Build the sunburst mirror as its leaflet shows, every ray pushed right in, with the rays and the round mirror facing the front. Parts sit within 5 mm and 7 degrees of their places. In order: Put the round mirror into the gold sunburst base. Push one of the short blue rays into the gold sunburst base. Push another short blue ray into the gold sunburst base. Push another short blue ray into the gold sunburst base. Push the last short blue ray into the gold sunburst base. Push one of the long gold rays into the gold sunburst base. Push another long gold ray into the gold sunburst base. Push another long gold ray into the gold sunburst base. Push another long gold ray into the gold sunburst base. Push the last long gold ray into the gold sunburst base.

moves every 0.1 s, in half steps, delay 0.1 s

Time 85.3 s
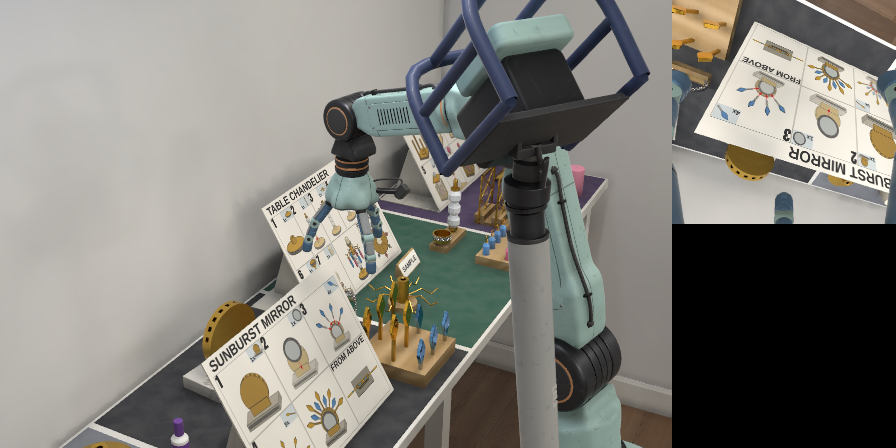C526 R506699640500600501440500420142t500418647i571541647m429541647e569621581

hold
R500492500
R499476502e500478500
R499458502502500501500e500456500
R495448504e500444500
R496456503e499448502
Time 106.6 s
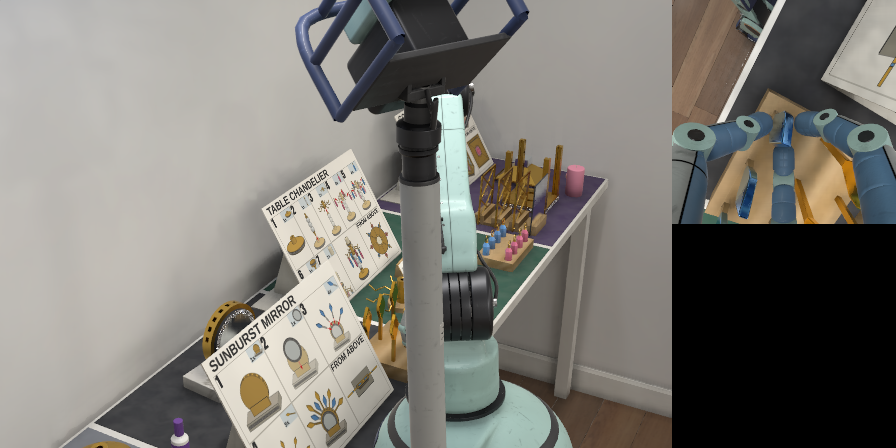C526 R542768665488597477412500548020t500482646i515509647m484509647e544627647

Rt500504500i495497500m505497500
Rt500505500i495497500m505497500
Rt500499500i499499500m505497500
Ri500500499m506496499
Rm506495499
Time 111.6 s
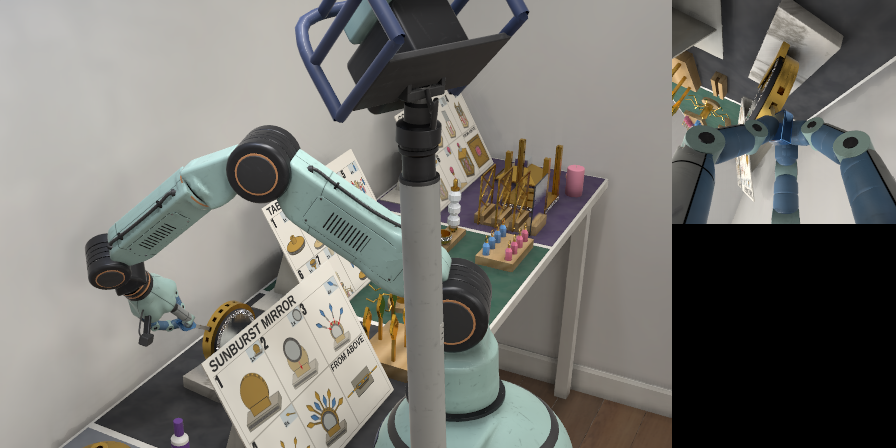C526 R425741646536578551418500558002t500487646i505505645m495505646e472642601

R508508510
R508510513
R508510513
R510512514
R511514515
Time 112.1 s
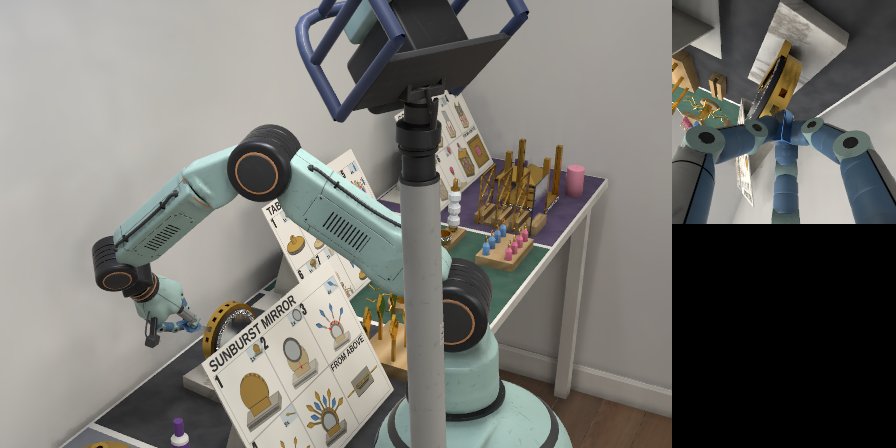C526 R427743649536578551418500558002t500487646i505505645m495505646e472642602

R510512514
R507506507
hold
R502504504
hold
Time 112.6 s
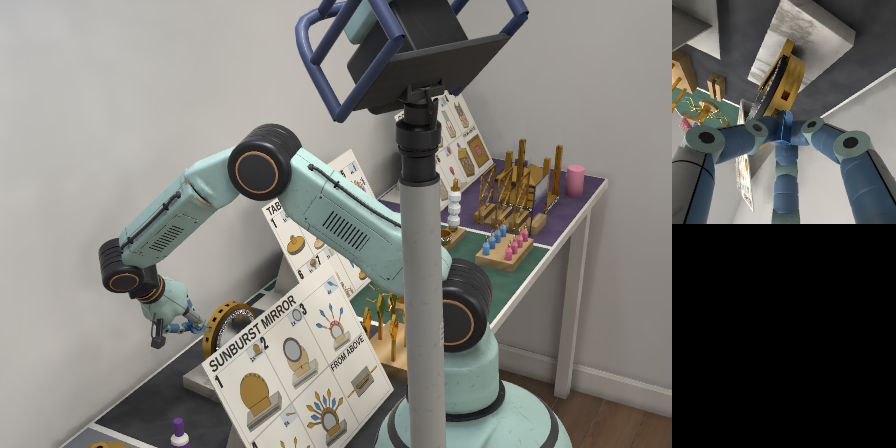C526 R428745651536578551418500558002t500488646i505505645m496505646e472642604

Rt500522487i475484479m525483478
Rt500508496i491494494m510494494
Rt500499500i501500500m499500500
Rt500497500i502501500m498501500
Rt500496500i504502500m496502500
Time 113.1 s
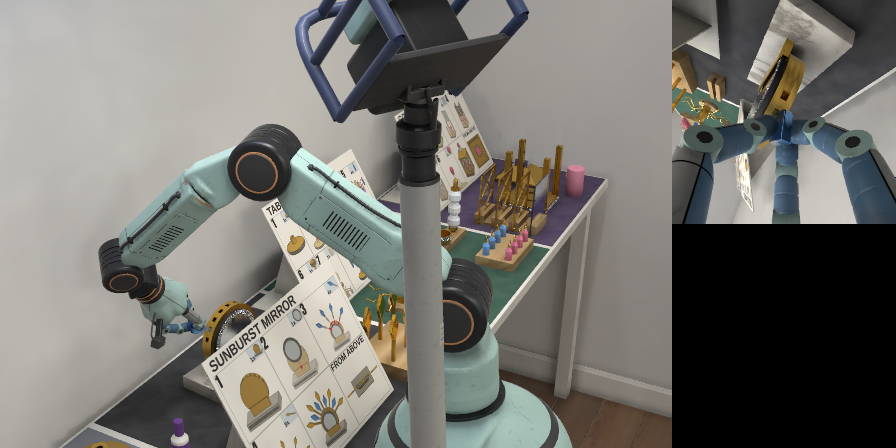C526 R428745651536578551418500558006t500485646i507506645m494506647e472643604

Rt500489500i510505501m488506500
Rt500488500i511505501m488505500
Rt500495500
Rt500501500m495501500
Ri503501500
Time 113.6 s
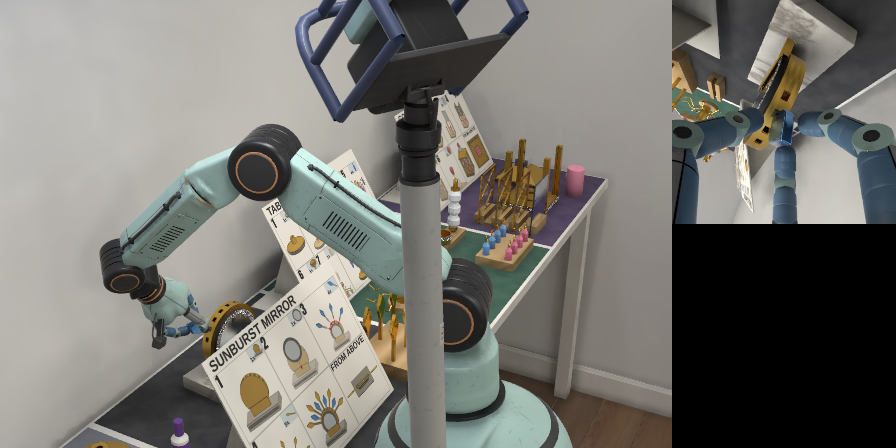C526 R429746652536578551418500558030t500474646i518511646m482511646e472643604

R498496496
R490482483m499500500
R483464472
R499448470
R525438478497500501500
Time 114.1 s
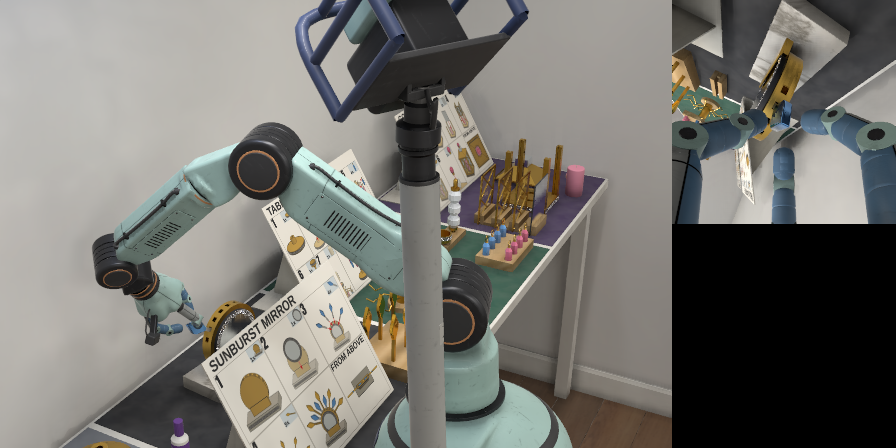C526 R427740648536578551418500558031t500477646i520512646m480511646e473641602

R555434494493500503500
R578432507493500503500
R588436516491500503500
R591438523489500505500
R593442527489500505500
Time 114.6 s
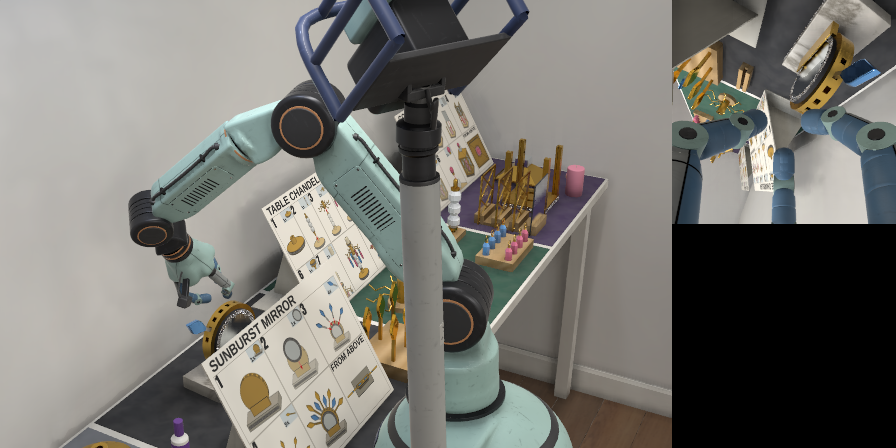C526 R444723648533582547418500557031t500477646i520512646m480511646e490623600

R595446531489498505500
R596450534487498505500
R595456538487500505500
R596464541488500507500
R598470545488498507500
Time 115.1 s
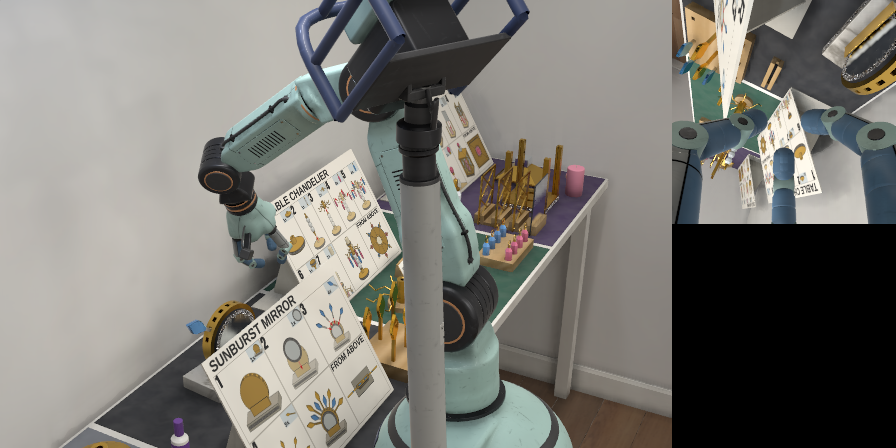C526 R470709657526589538417501555031t500477646i520512646m480511646e517609599

R598476548487498505500
R599486550486498507500
R598498552487498508500
R596506551488498507500
R597518549488498507500
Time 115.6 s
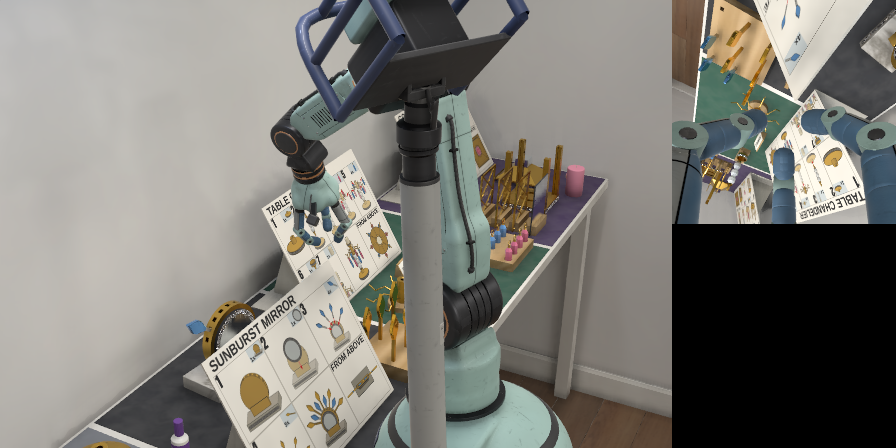C526 R497706670518595527415501553031t500477646i520512646m480511646e534604595

R594528550487498508500
R594538547487498508500
R589546544488498507500
R588556541488498507500
R584562536488498507500
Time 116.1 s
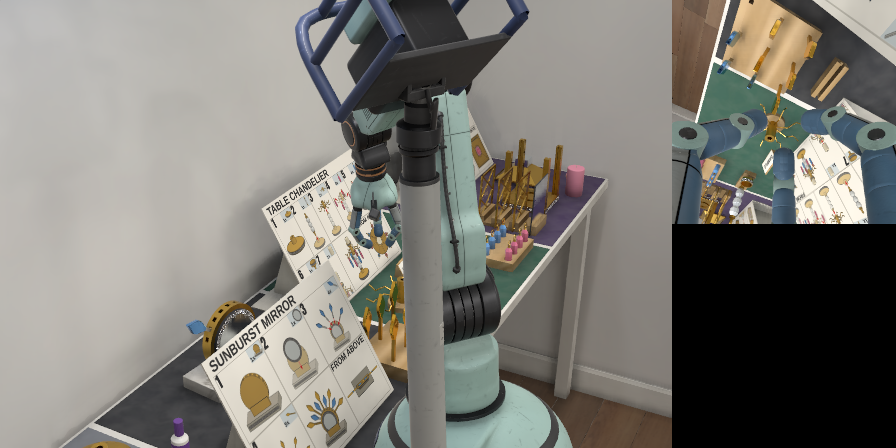C526 R523715682510598515414501551031t500477646i520512646m480511646e536605602

R581568531489498505500
R580572528489498505500
R576576523491498506500
R571580520492498504500
R566586516492498504500
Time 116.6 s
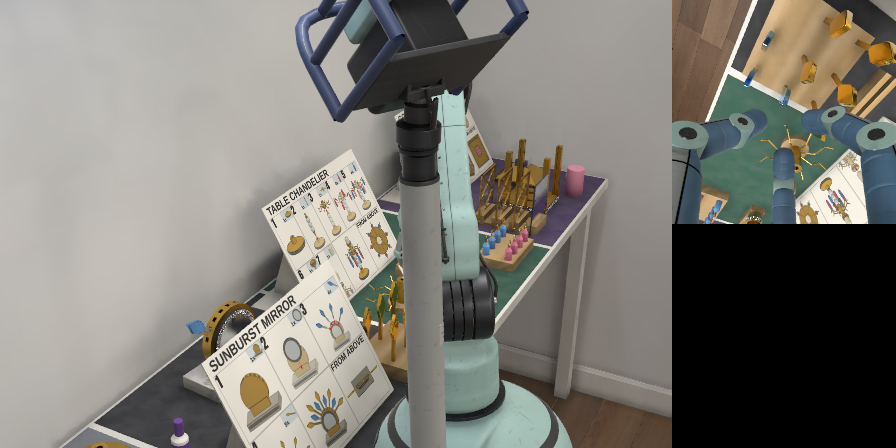C526 R545735690503600505413500549031t500477646i520512646m480511646e540611622

R559588513495498504500
R543580508496500502500
R525564502497500501500
R512538501
hold
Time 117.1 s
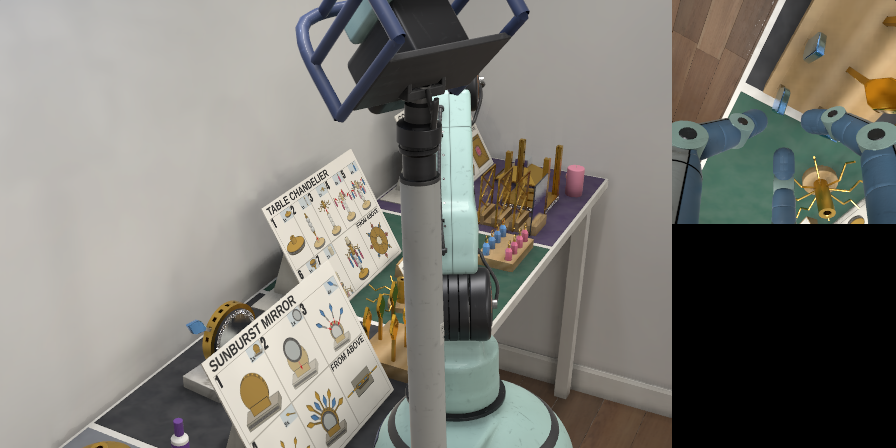C526 R556754692500600499412500548031t500477646i520512646m480511646e547622641

hold
hold
R498516499502500501500
R497534498
R498540499
